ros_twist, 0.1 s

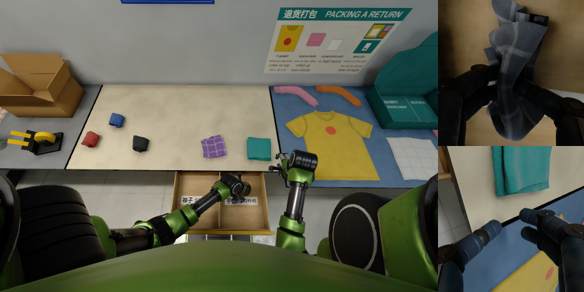R 422 -293 884, 64 0 -77, 77 0 64, 20, tips 0 -19 145, 12 18 146, -12 18 146. L 312 -98 703, 5 11 -99, 0 -99 -11, 1, tips 0 7 139, 12 -12 143, -12 -10 142. Base. Head 0 62. Camera 96 -1 1665, 47 0 -88, 0 -100 0

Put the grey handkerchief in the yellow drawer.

right_twist: {linear: {x: 0.000, y: 0.000, z: 0.000}, angular: {x: 0.00, y: 0.00, z: 0.00}}
right_gripper: {position: 0.020}
right_thumb: {thumb_x: 0.000, thumb_y: 0.000, thumb_z: 0.000}
right_index: {index_x: 0.000, index_y: 0.000, index_z: 0.000}
right_middle: {middle_x: 0.000, middle_y: 0.000, middle_z: 0.000}
left_twist: {linear: {x: 0.003, y: -0.001, z: -0.017}, angular: {x: -0.25, y: 0.00, z: 0.00}}
left_gripper: {position: 0.000}
left_thumb: {thumb_x: 0.000, thumb_y: 0.042, thumb_z: 0.019}
left_index: {index_x: 0.000, index_y: -0.029, index_z: 0.007}
left_middle: {middle_x: 0.000, middle_y: -0.029, middle_z: 0.017}
cmd_vel: {linear: {x: 0.000, y: 0.000}, angular: {z: 0.00}}
head: {pan: 0.00, tilt: 0.00}
